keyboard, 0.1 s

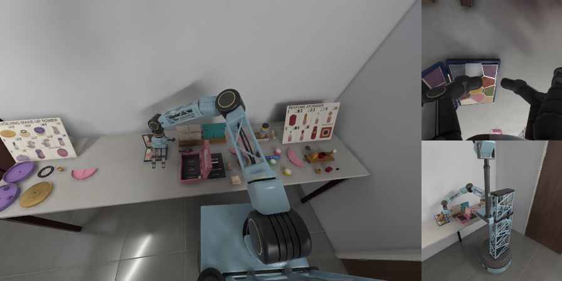R -361 859 570, -14 97 -19, 13 -17 -98, 35, tips 0 -30 158, 30 124 157, 0 28 160, -30 124 157. Base. Camera 1705, 0 78 63, 100 0 0

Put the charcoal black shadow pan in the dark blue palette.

> d3 r4 z4 thumb 0 -3 0 middle 0 3 -1
